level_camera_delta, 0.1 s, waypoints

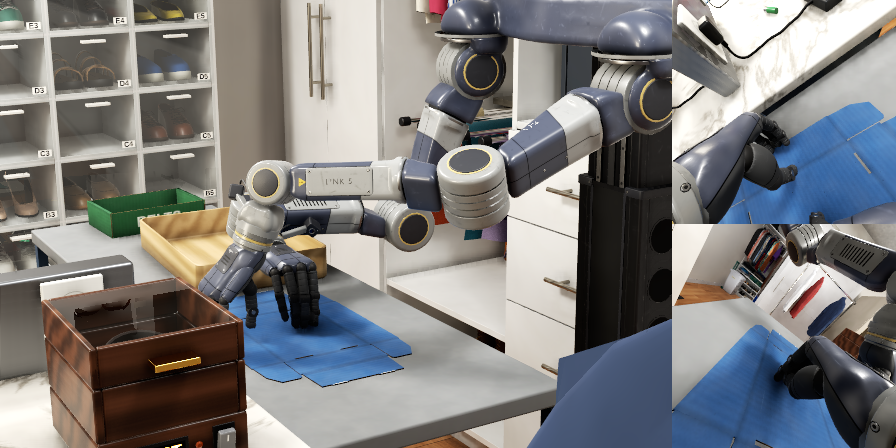R -55 593 1682, 22 87 -44, 42 -49 -77, 0, tips 12 58 116, 21 49 125, 1 51 124, -12 51 122, -28 53 110. L -166 580 1616, 18 96 22, 87 -27 43, 36, tips 15 -24 124, 21 -70 125, 4 -79 127, -12 -71 121, -28 -72 109. Base. Camera 1466, -1 25 97, 100 2 0

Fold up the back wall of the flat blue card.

R501515500503500501500t504508497i500488493m503493497r500502500l500500500 L504484503502500499485t500500500i500500500m500516496r500500500l500500500 B500500500
